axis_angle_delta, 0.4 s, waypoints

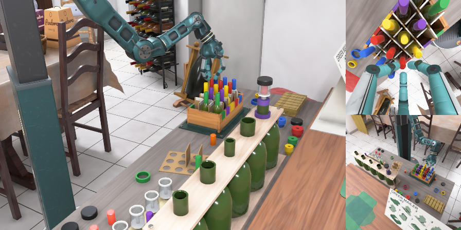R 599 -10 171, 0 0 -100, -73 68 0, 21, tips 0 -18 152, 17 10 152, -16 9 152. Base. Camera -242 -1294 751, 41 80 -44, 88 -47 -4

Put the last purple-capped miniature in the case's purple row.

position: -2.8 -3.1 4.0; rotation: -0.12 -0.04 -0.99 5.6; gripper: 2.9; thumb: 0.0 -0.4 0.1; index: 0.1 0.1 0.0; middle: -0.4 0.2 0.0
base: 0.0 0.0 0.0
